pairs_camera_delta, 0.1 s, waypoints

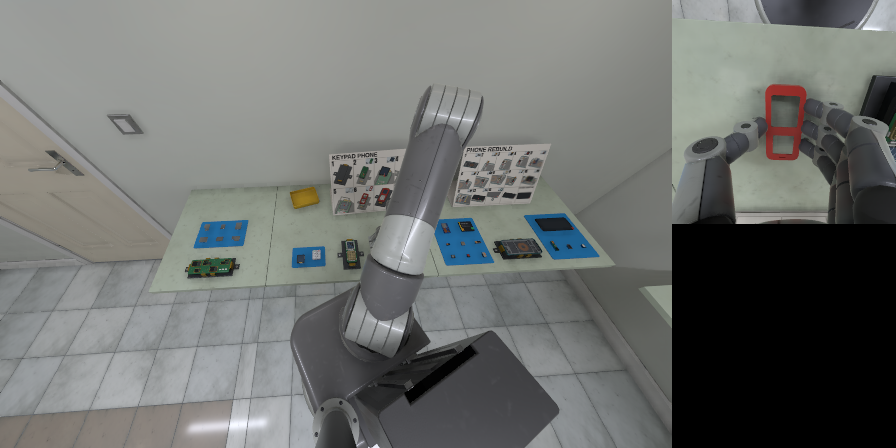R 216 115 997, 0 58 82, -100 5 -3, 42, tips 0 -33 176, 30 32 178, 0 32 178, -30 32 178. Base. Head -28 55. Camera 916, 0 -57 -82

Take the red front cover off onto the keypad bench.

position x=-1 y=+5 z=+7 rotation rx=+0.2 ry=+0.0 rz=-0.1 grip=-14 thumb thumb_x=+0 thumb_y=+23 thumb_z=-8 index index_x=+0 index_y=-12 index_z=-3 middle middle_x=+0 middle_y=-12 middle_z=-3 ring ring_x=+0 ring_y=-12 ring_z=-3 | base forward=+1 left=+0 turn_left=-0.1 | head pan=+0.5 tilt=+0.1
